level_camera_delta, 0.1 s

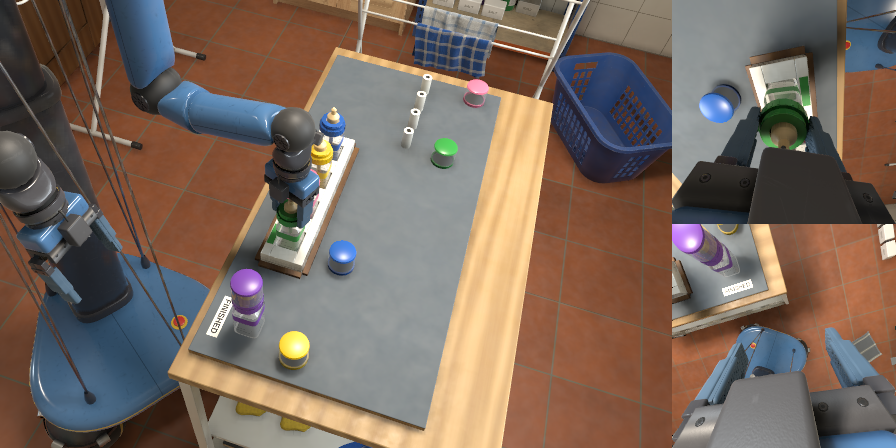R -318 840 527, 30 95 -13, -40 0 -92, 94. L -17 971 759, 0 100 0, -78 0 63, 55. Base. Camera 1950, 6 80 60, 100 -7 0

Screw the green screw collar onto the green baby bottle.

R500500500 L500501500500550501488 B500500500
